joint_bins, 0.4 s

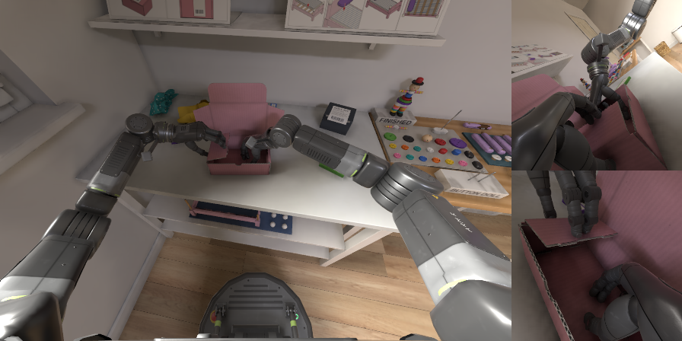R joints 72 22 -73 84 62 -56 28, 561 25 17, -12 19 -98, 82 57 1, 23, tips 17 30 123, 24 70 126, 7 67 123, -10 41 65, -21 39 58. L joints 51 34 -29 74 111 -74 -74, 557 145 82, 13 -56 -81, -6 82 -57, 62, tips 15 -7 125, 24 -85 126, 6 -83 125, -10 -40 66, -21 -39 60. Torso joints 216. Base. Head 0 46. Camera 128 2 515, 61 0 -79, 0 -100 0

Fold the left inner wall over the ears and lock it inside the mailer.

128 128 128 128 128 128 128 79 128 128 128 128 128 128 128 128 128 128 128 128 128 128 128 146 131 106 139 95 126 155 118 129 130 128 128 140 128 128 141 128 128 128 128 128 128 128 128 128 128 128 128 128
